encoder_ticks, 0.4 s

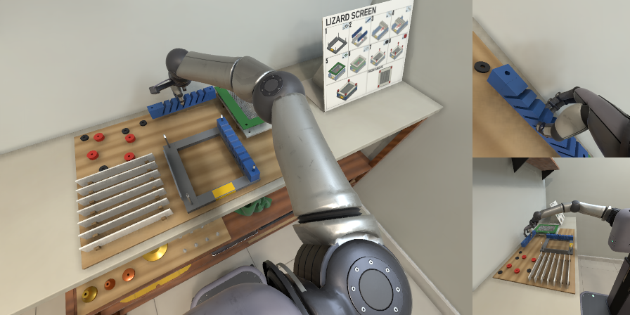R joints 104 19 57 52 -84 -46 38, 706 -112 952, 0 0 -100, 100 -1 0, 23, tips 13 21 105, 20 57 106, 6 57 105, -8 34 51. Torso joints 754. Base. Head -27 56. Camera 116 -33 1415, 50 -25 -83, -45 -89 0
3236,2263,2697,2644,1091,1528,2483,23,13,21,105,20,57,106,6,57,105,-8,34,51,754,0,0,2048,1746,2680

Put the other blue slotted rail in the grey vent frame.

3337,2340,2735,2774,1147,1487,2361,8,14,35,101,19,49,104,5,51,102,-8,35,49,754,0,0,2048,1746,2680
